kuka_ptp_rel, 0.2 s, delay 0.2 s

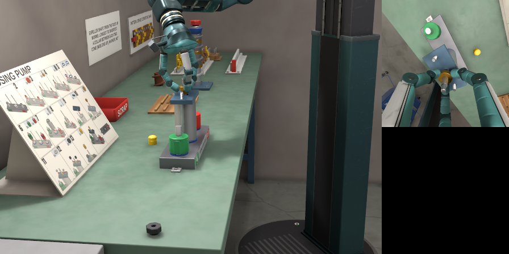R joints -16 36 59 43 -87 109, 532 221 183, -10 6 -99, 0 -100 -6, 24, tips 0 -21 152, 18 10 152, -17 10 153. Torso joints 837. Base. Camera 964 1491 477, -32 -90 -29, -94 34 -3

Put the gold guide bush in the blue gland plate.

PTP_REL {A1 0.01, A2 0.01, A3 -0.12, A4 0.01, A5 0.07, A6 -0.08}
GRIP(9.4)
SET_thumb({thumb_x 0.0, thumb_y -1.7, thumb_z 0.5})
SET_index({index_x 2.2, index_y 1.1, index_z 1.2})
SET_middle({middle_x -2.1, middle_y 1.6, middle_z 1.1})
